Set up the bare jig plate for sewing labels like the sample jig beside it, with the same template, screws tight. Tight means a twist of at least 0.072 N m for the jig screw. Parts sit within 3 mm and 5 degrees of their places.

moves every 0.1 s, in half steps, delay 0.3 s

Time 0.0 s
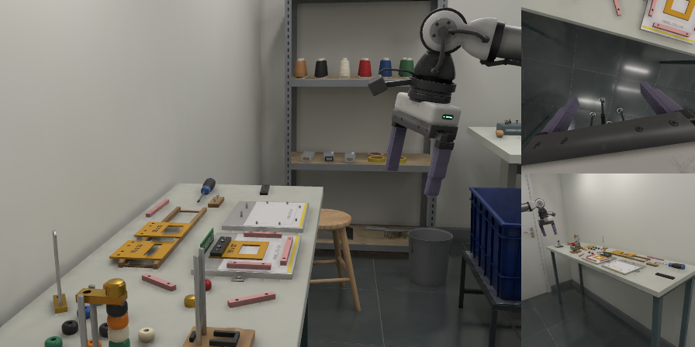C512 R555553474485599508472488595110e651514450

hold
R500494500
R500480500e500482500
R500464500e500464500
R500454500e500454500
R500458500e500456500
R500466500e501462499
R500482500
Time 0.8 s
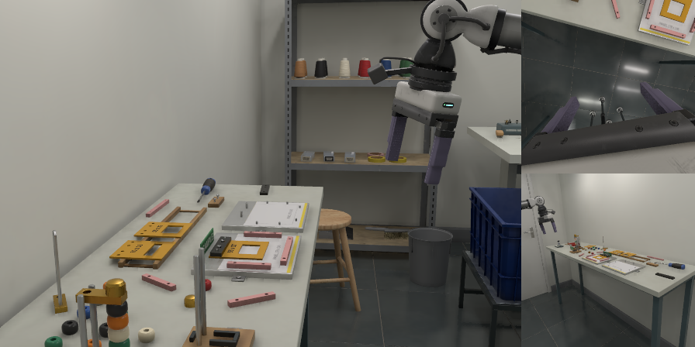C512 R555547474485599508471488595110e651510450

hold
hold
hold
hold
R484512502497500503460
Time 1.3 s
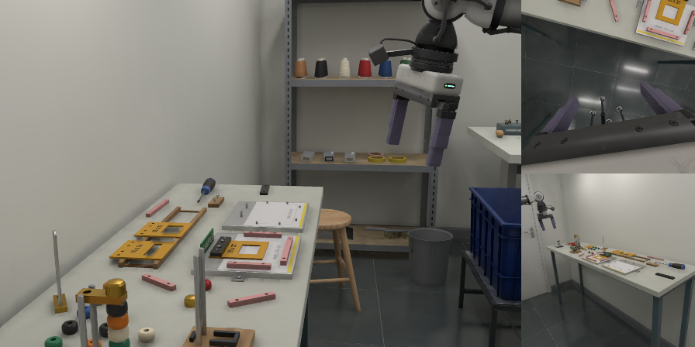C512 R555542474485599508471488595110e651503450

R465526502496498507460
R439548505493494513460
R419566506489492520460
R408574509486492526460
R405576509485492527471
R407576507485492527500
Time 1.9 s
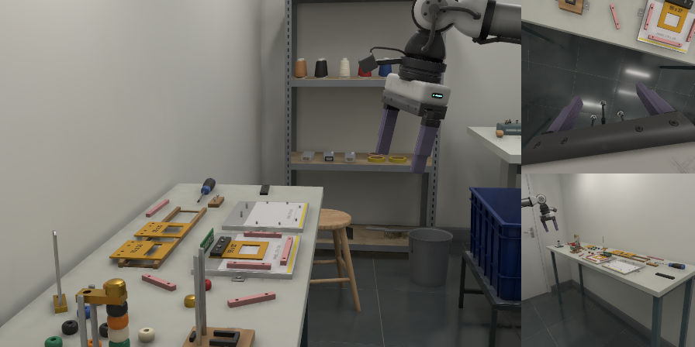C512 R548547475481598505470489595089e647505450

R407578507483492526500
R407578507483490526500
R407578510483490526500
R410576510485492524500
R414572509486494520500
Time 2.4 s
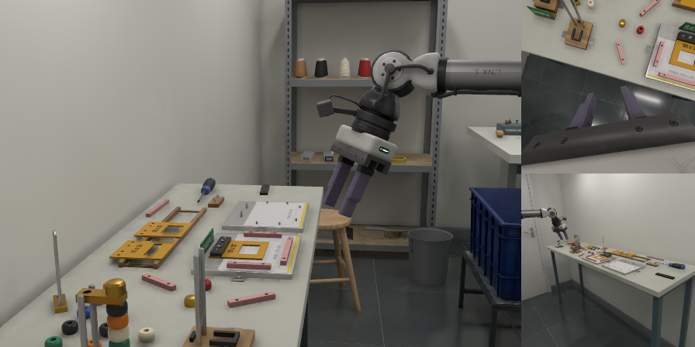C512 R524567477460591490465495594046e634513453

R431560505490496516500
R448548505492496511500
R470534502
R487524502
R497518497
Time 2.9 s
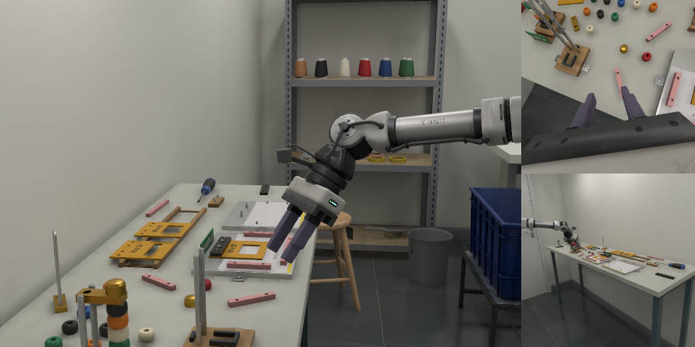C512 R502586479445580476459500591046e618524461

R499510499
R500504500
hold
hold
hold
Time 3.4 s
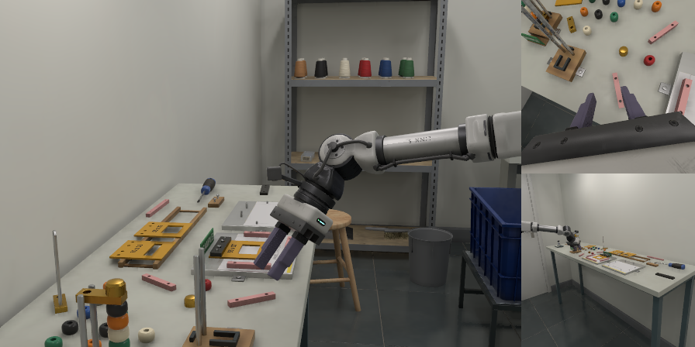C512 R498593479443578474458500591046e615529464

hold
R494510503500500500479
R486522506
R476536510500502500500
R470544510
R475542506
R484534502
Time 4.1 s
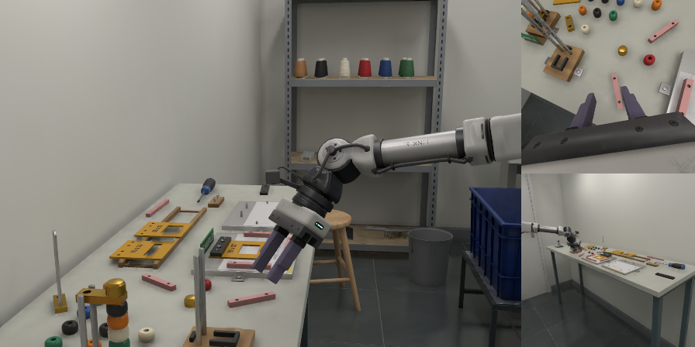C512 R497595480443578474458500591046e614530465

R492522500
R496514499
R499508499
R499502499
hold
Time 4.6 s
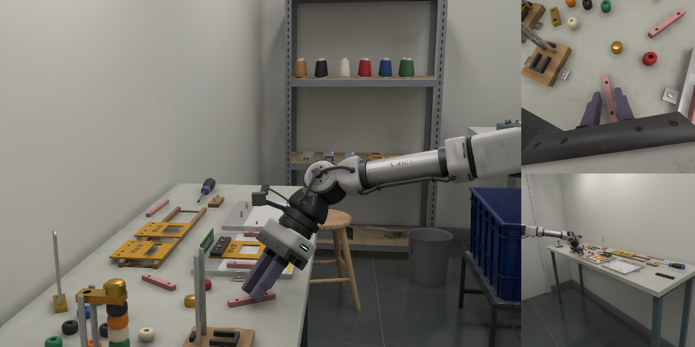C512 R491604481443578474459501591025e609536470

hold
hold
R500500500501500501475
hold
R500500500500500500500
hold
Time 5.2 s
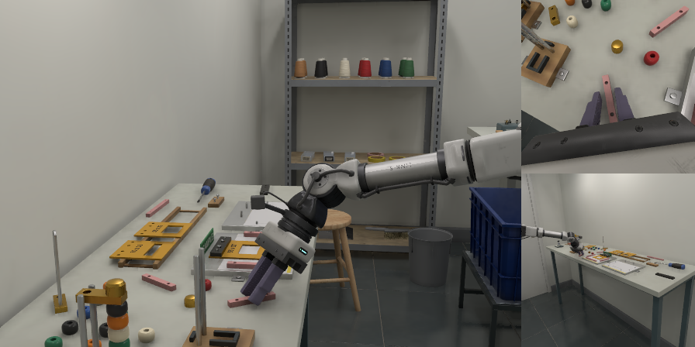C512 R491605481443578474459501591025e609537470

hold
hold
hold
hold
R500494500
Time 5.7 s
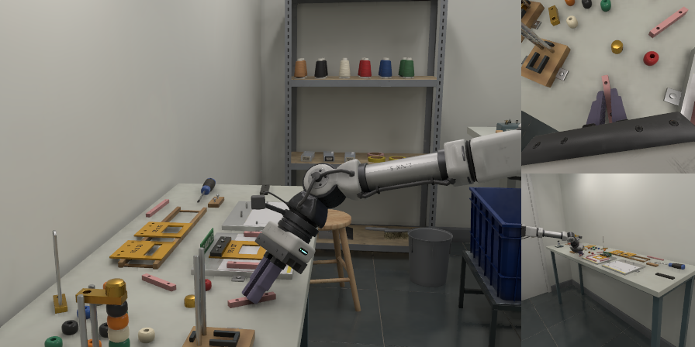C512 R491605481443578474459500591011e609537470

R501484501
R502470516500502500500
R504456540500504500500
R505454569500508500500
R507460596500514500500
R508472613500518500500
R506478620500520500500
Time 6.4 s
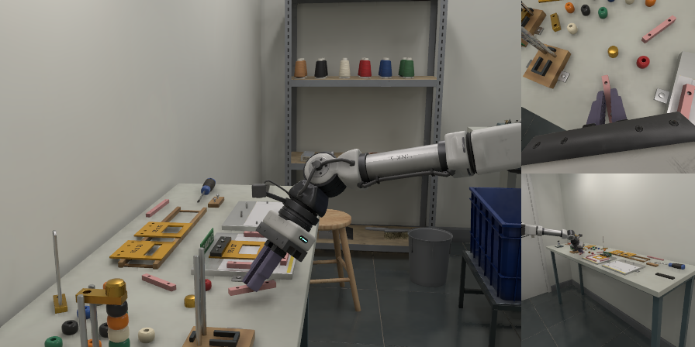C512 R491599485442578475460500592011e609534469

R509484620499522499500
R509488623500522500500
R508492622500522500500
R509496620501522499500
R509498620501520499500e468496544
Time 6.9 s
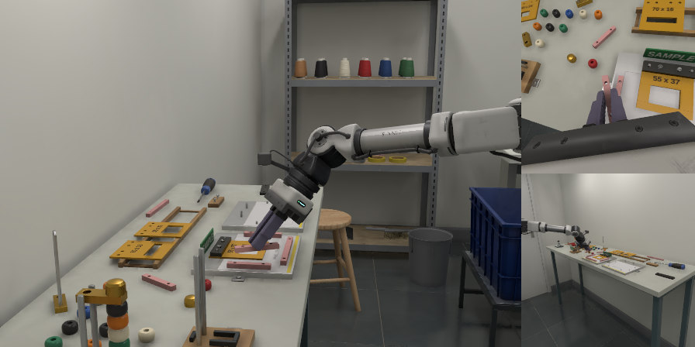C512 R493592513439578484476501597011e604529474

R509500623500520500500e470496549
R509500623500522500500e468498553
R511506621500522500500
R508502619500520500500
R508510616500516500500
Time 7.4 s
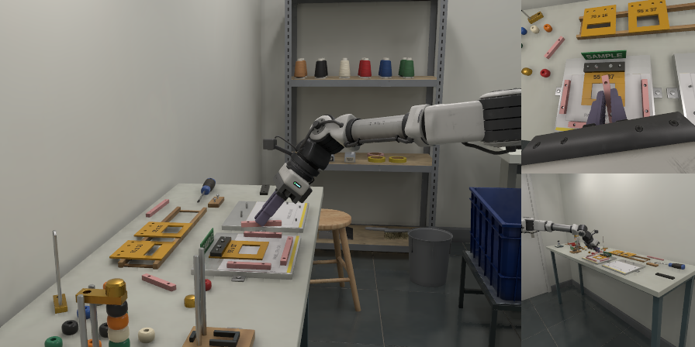C512 R495590546438578496495500600011e596528485

R507514602500514500500
R507520579500510500500
R504522548
R502522524
R499518507
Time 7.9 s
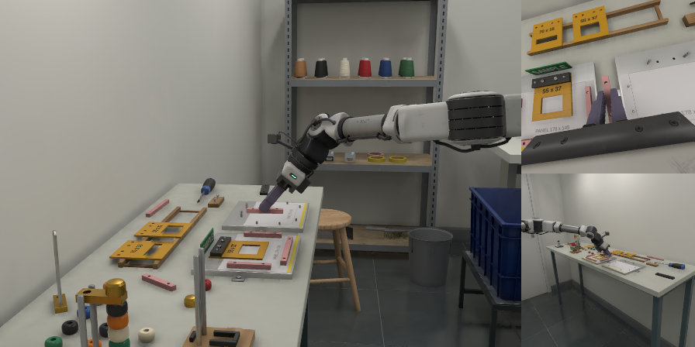C512 R498593576438578507511501599011e589531501

R500512500
R500508500
hold
hold
hold
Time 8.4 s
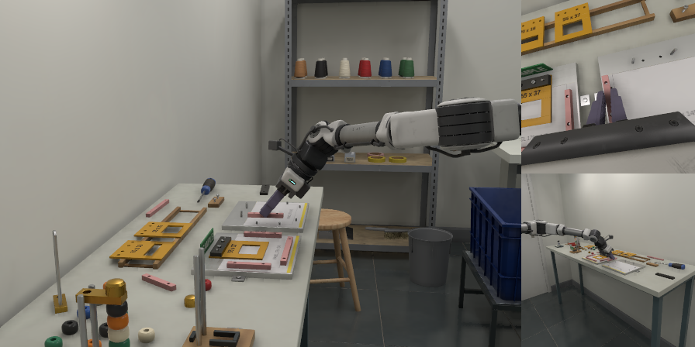C512 R498597583438578508513501599011e587534506

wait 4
R503502503
R506504506500502500500
R507506507
R506506503
R504504501
R501502501
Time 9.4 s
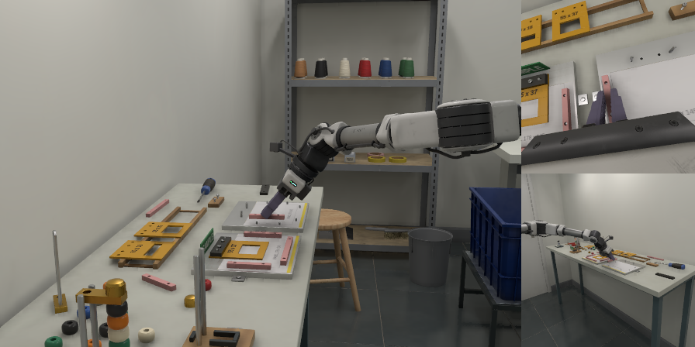C512 R499599584438578508514501599011e587534506

hold
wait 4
R500502500
R499506499
R499512499
R500514500
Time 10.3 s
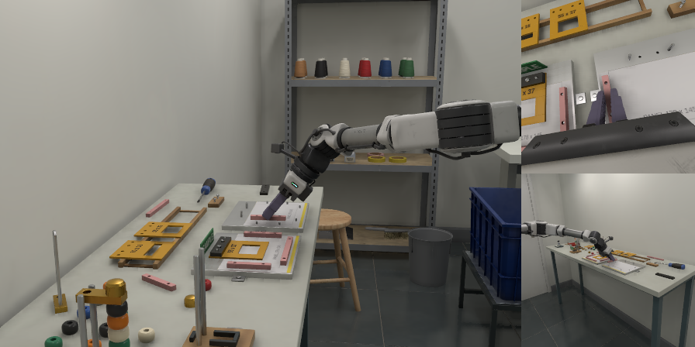C512 R500599584438578508514501599011e587535506

R500514500
R500514500
hold
hold
hold
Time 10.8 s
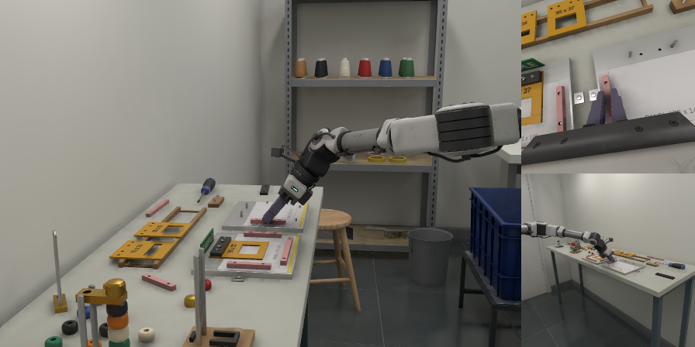C512 R499602584438578508514501599011e587536507

R500506500500500500513
hold
hold
hold
hold
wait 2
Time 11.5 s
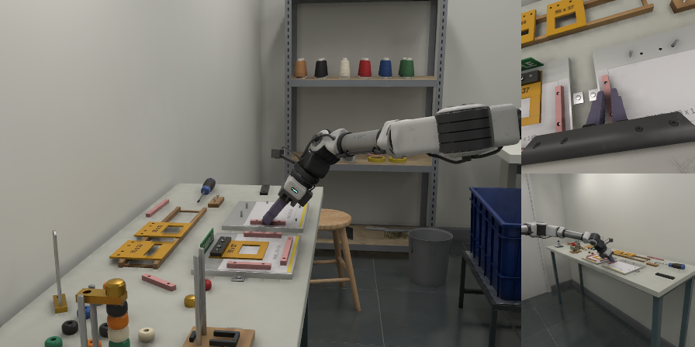C512 R500603584438578508514501599018e587537507

hold
R499492501500500500540
R504480504500502500540
R526466519500506500540
R552460539500510497540
R575464558499516496540e497468500
R589472569499520496540
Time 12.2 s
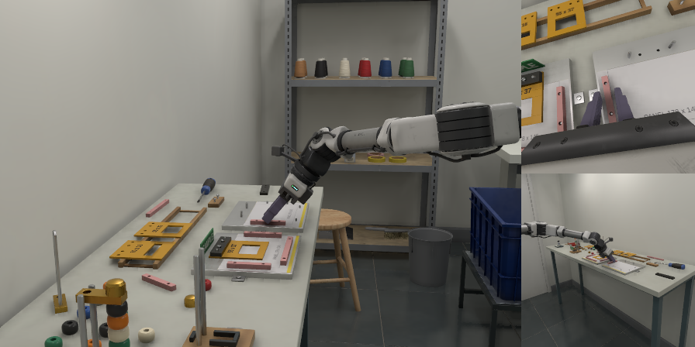C512 R500600585438578509515501599030e587536506

R597480575500522494540
R599482576500524494540
R599484576497524494537
R599488576497524494500
R595490572497522494500
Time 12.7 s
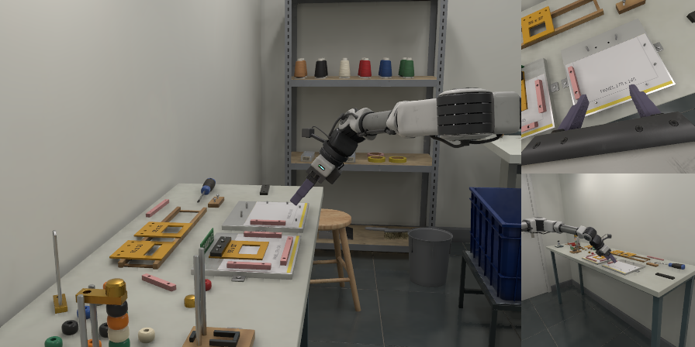C512 R522592601443580519531500595080e587529506

R589492566499520496500e492490537
R567494551500514497500e495488528
R543500533500508497500
R519502515
R504498504
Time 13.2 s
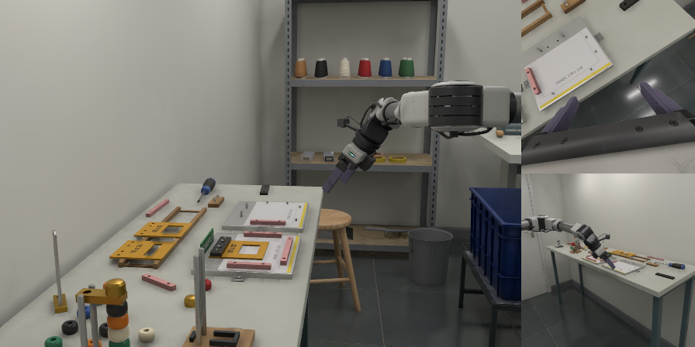C512 R547589620451583527549500587110e585527514

hold
hold
hold
B506500504
B516500510
B528501518
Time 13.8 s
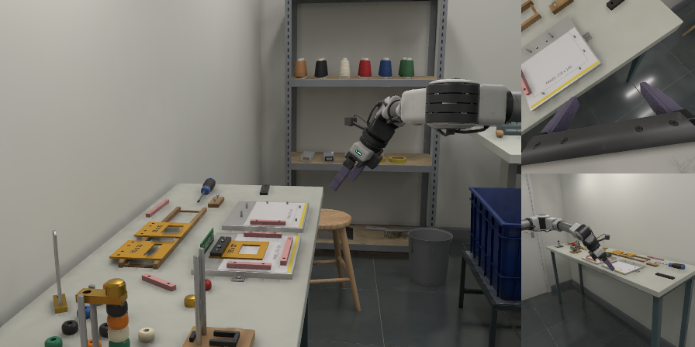C512 R550589623453583528551500586110e585526517

B538501526
B548501532
B555502537
B562503541
B566503544
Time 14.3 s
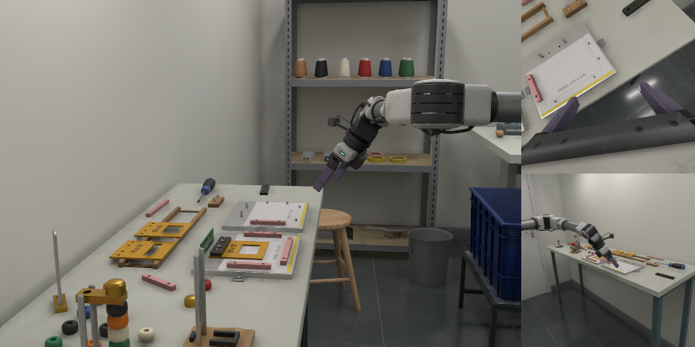C512 R536589620451583526547500588110e575526515

B568503545
B567503545
B565503544
B562502541
B556502537
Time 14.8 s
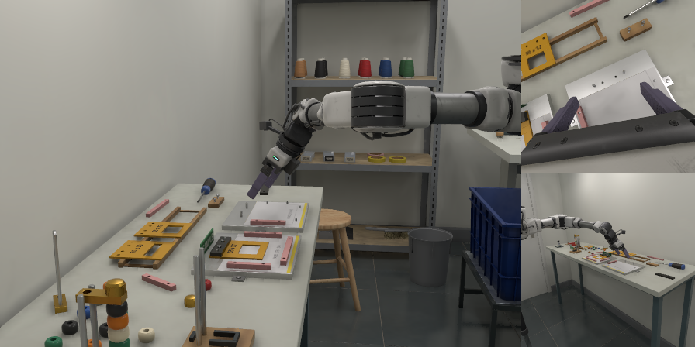C512 R491589604448583518533500594110e545526506

B548502532
B539502527
B529501520
B518500512
hold
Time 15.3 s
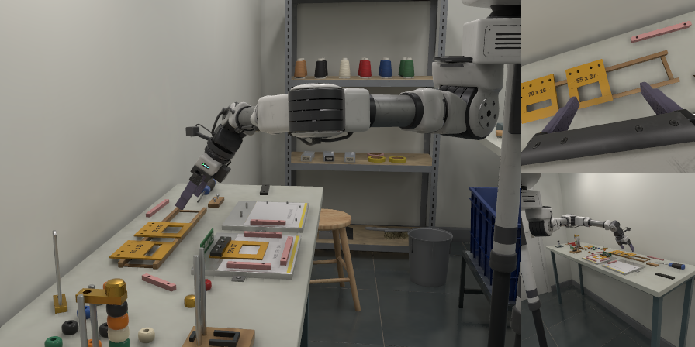C512 R450589583446583511519500598110e519526494

hold
hold
R500500500
hold
hold
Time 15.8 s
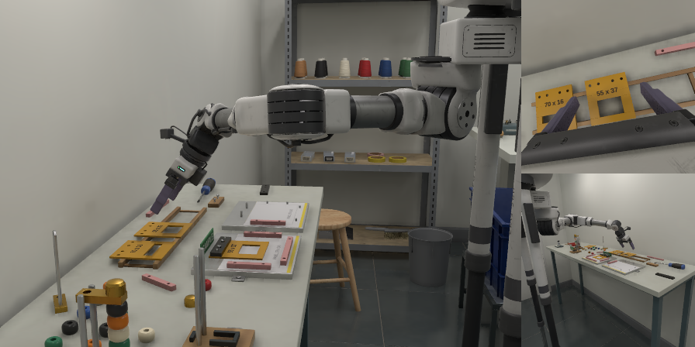C512 R440589576445583509515500599110e512526490

hold
R500504494
R501508490500498500500
R503516491
R501520496
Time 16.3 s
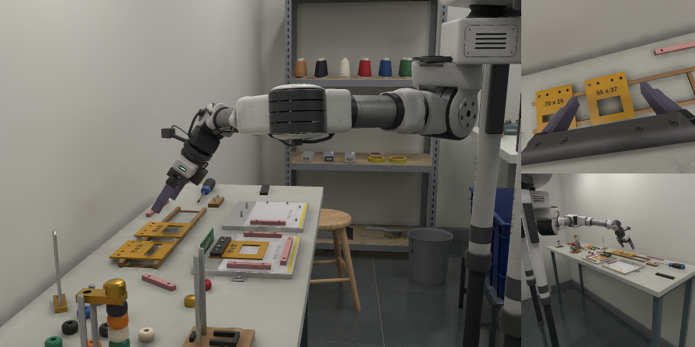C512 R440589576445583508515500599110e512526490

R501518499
R500512500
hold
hold
hold
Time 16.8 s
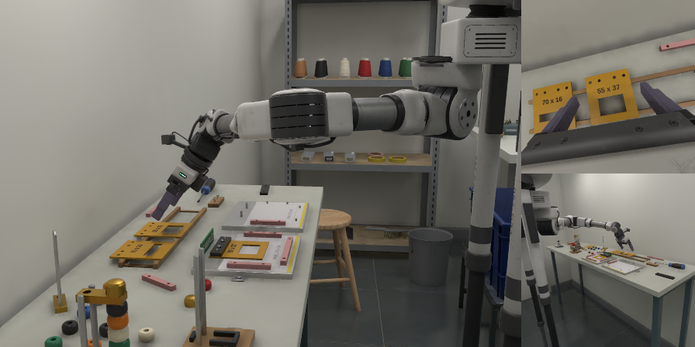C512 R440593574445583508514500599110e512528489

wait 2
R494508500
R490516499
R486526500
R484530502
R487530502
R489524500
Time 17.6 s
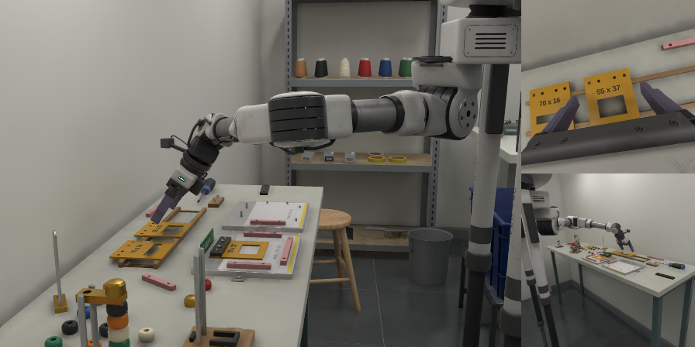C512 R439595574445583508514500599110e512529490

R493518502
R496512501
hold
hold
hold
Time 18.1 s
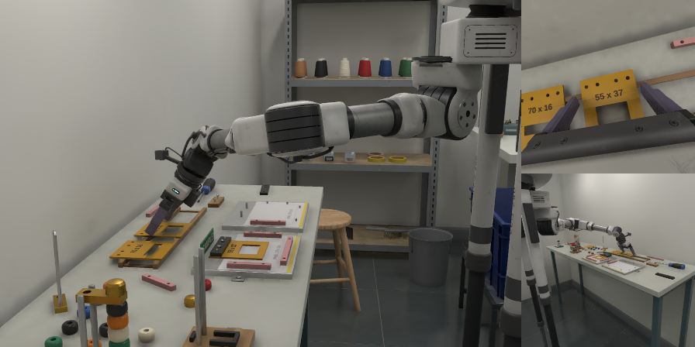C512 R436602574445583508514500599110e511533492

hold
R500500500500500500460
R500500500500500500460
R500500500500500500460
hold
R500500500500500500490
R500500500500500500490
R500498500500500500490
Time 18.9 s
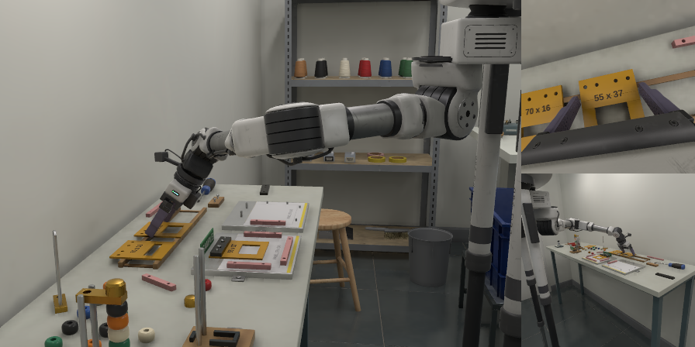C512 R436602575445583508514500599103e511534492

R500490500
R504476501
R524462515
R549452530
R574456547
R594470558
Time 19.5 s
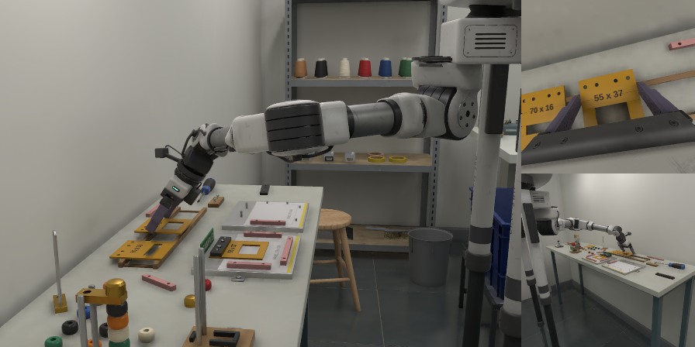C512 R437599575445583508514500599103e511533491

R603482563e485484527
R603488566e480486541
R604494567
R606500566
R603502563
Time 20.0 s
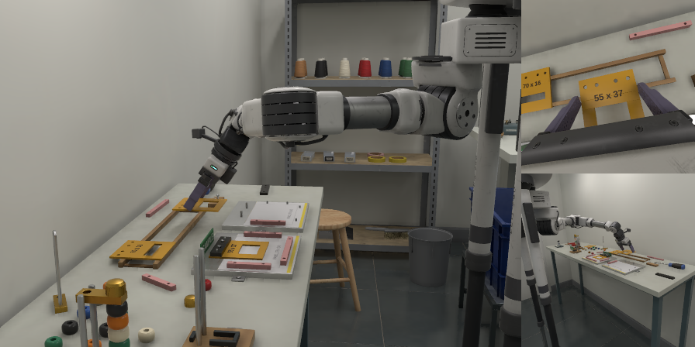C512 R459590589445583508514500599103e509527495

R597508561
R579514551
R559518537
R533520521
R514522508
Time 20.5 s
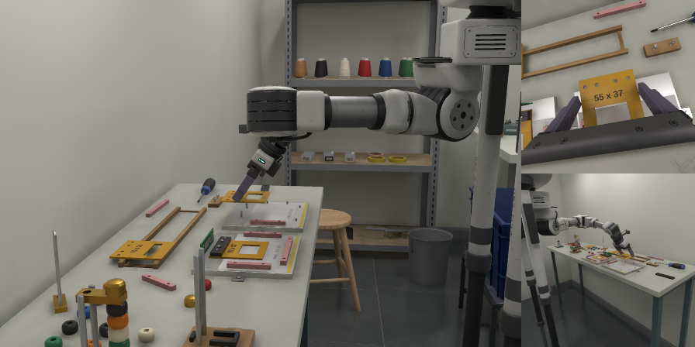C512 R485591606445583508514500599103e502528511

R501518501
R500512500
hold
hold
hold
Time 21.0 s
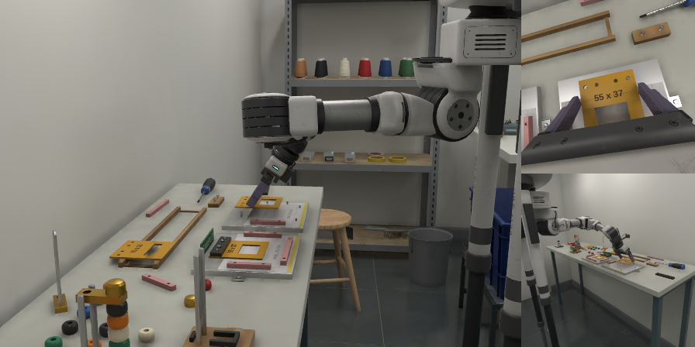C512 R491596610445583508514500599103e500532518

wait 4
R499504499
R499508499
R500512497
R501516499
R500520500
R500522500
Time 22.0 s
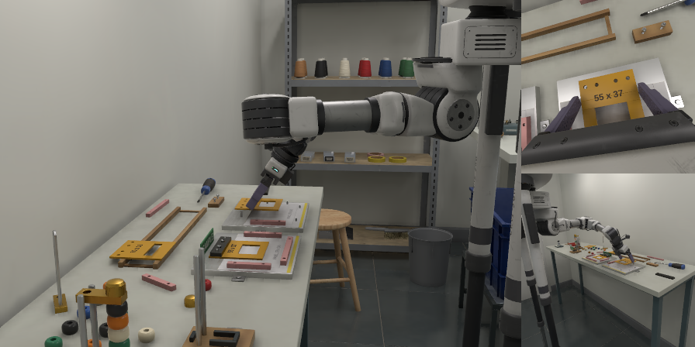C512 R491597609445583508514500599103e500532518

R500518500
R500514500
hold
R500506500
hold
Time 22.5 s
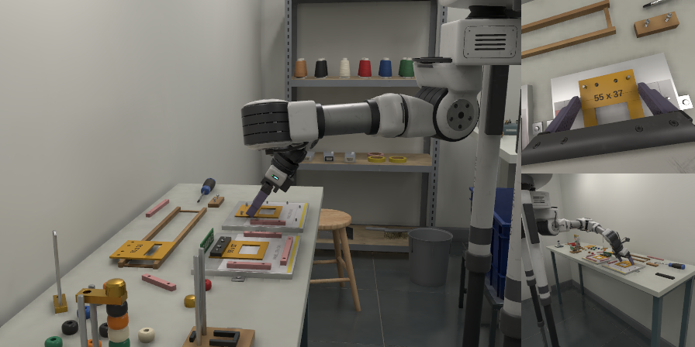C512 R491602609445583508514500599103e500535518

hold
R500506500500500500510
hold
hold
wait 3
R500492500
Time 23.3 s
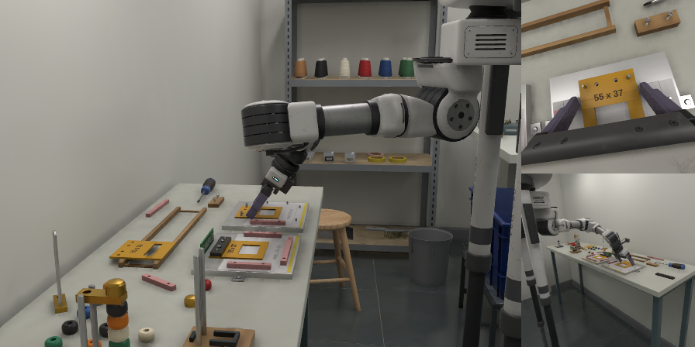C512 R491602609445583508514500599109e500535519

R500472500
R500466500
R500480500
hold
hold
hold
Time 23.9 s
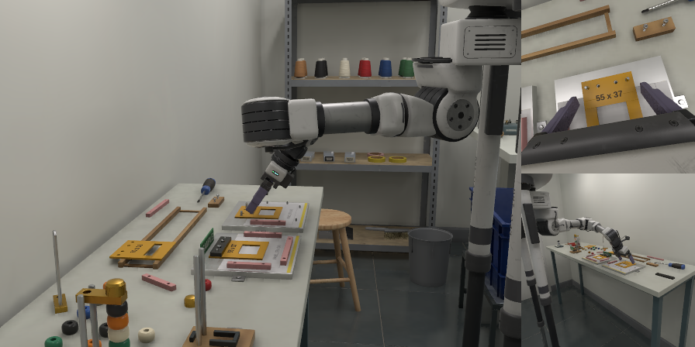C512 R491598609445583508514500599110e500533518

R497496500500508500460
R492494500500518500460
R480492503500540500460e513474452
R472490506501560501500e523470430
R463490506501572501460e530470417
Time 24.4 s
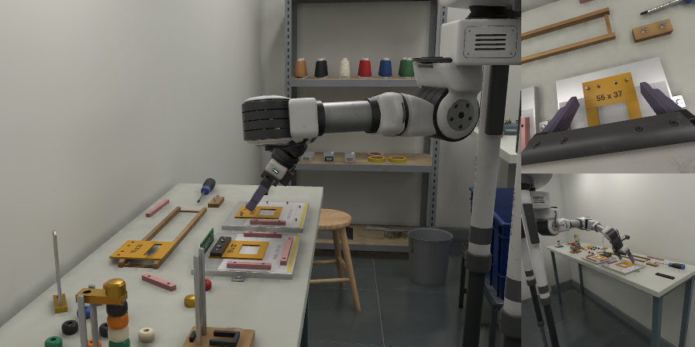C512 R491597609445583509516500599110e500533517

R455490509501574501460e530470426
R442492511503572503467e526468444
R431494514506568503500
R418492516506560503500
R411492517507550504500e497476511
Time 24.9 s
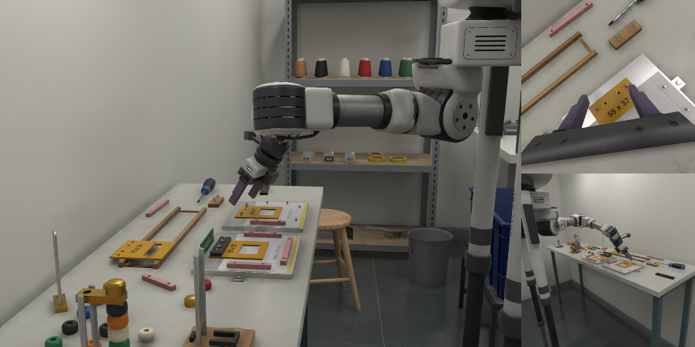C512 R483595611456583535563500577065e506525501

R403490520507540504500e489508520
R391492520507532504500e482554527
R384496522509526503500
R383496523510520504500
R396498522507514504500
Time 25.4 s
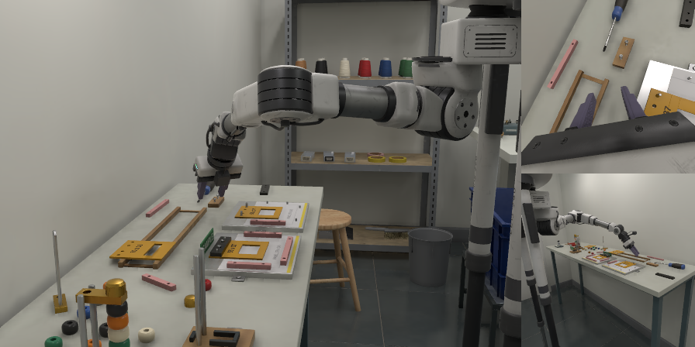C512 R461593615477579557593500537046e507521500

R415500516504510504500
R442506511503506503500
R470514505
R489516503
R499512501
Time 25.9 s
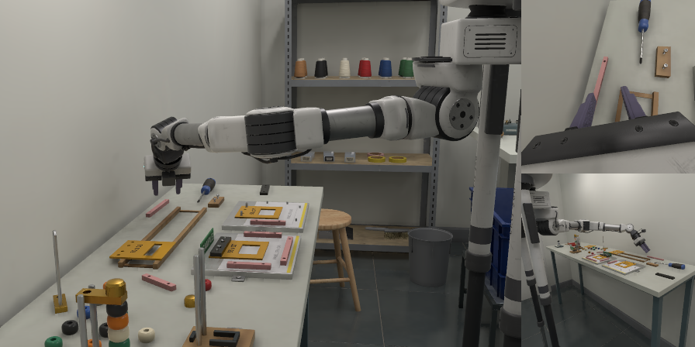C512 R433592620486575565598500521046e501538514

R500508500
R500504500
hold
hold
hold
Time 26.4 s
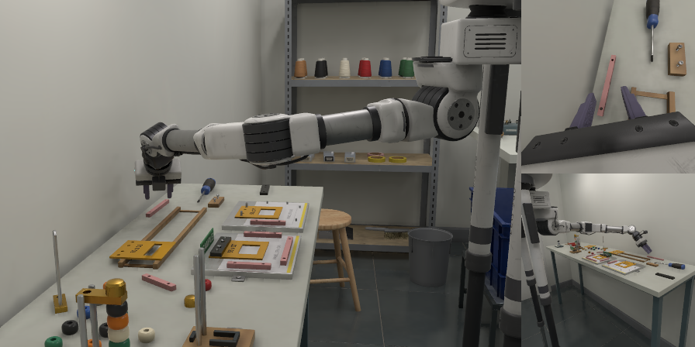C512 R429595621486574566598500520046e501541517

hold
R499506510500500500488
R496514521
R492524537
R488530547
R491530541
R495528526500500500500
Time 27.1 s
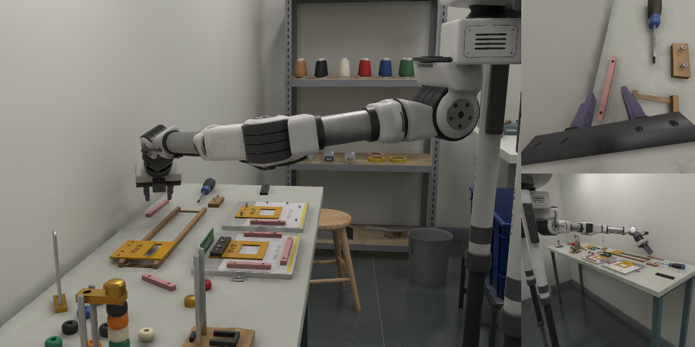C512 R429598624486574566598500520039e500542520

R495520511
R499514507
R500508503
hold
hold
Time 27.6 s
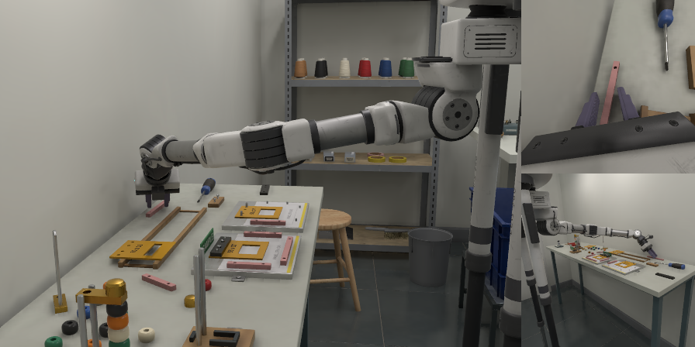C512 R427604631487574566598500520034e499547530

hold
R500500500500500500466
hold
hold
hold
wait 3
